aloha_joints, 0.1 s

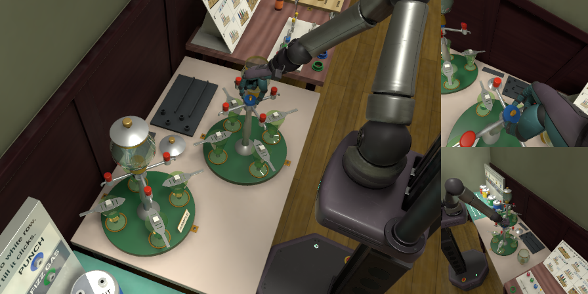R joints 73 49 40 113 36 10 -79, 468 -189 288, 0 23 -97, 100 0 0, 19, tips 15 23 124, 15 70 126, 6 45 63, -10 43 56, -22 42 51. Torso joints 856. Base. Camera 143 721 1335, 25 -53 -81, -89 -45 2
[1.279, 0.854, 0.703, 1.969, 0.633, 0.172, -1.387, 0.20, 0.015, 0.023, 0.124, 0.015, 0.070, 0.126, 0.006, 0.045, 0.063, -0.010, 0.043, 0.056, -0.022, 0.042, 0.051, 0.856, 0.000, 0.000, 0.000]

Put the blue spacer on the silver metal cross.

[1.279, 0.856, 0.702, 1.967, 0.632, 0.172, -1.387, 0.22, 0.015, 0.021, 0.124, 0.016, 0.072, 0.126, 0.006, 0.045, 0.063, -0.010, 0.044, 0.056, -0.022, 0.042, 0.050, 0.856, 0.000, 0.000, 0.000]
